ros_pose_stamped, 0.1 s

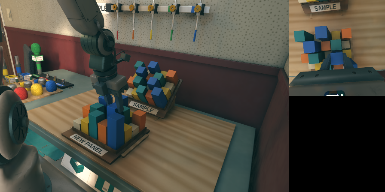R 415 48 141, 30 0 -96, 0 -100 0, 37. Base. Camera 10 -317 408, 79 49 -38, 55 -83 7
pose: {position: {x: 0.4153, y: 0.0478, z: 0.1412}, orientation: {x: 0.989, y: 0.000, z: 0.150, w: 0.002}}
gripper: {position: 0.0371}
base: {forward: 0.0000, left: 0.0000, turn_left: 0.000}

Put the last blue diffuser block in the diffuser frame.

pose: {position: {x: 0.4153, y: 0.0479, z: 0.1332}, orientation: {x: 0.989, y: 0.000, z: 0.149, w: 0.002}}
gripper: {position: 0.0221}
base: {forward: 0.0001, left: 0.0000, turn_left: 0.000}
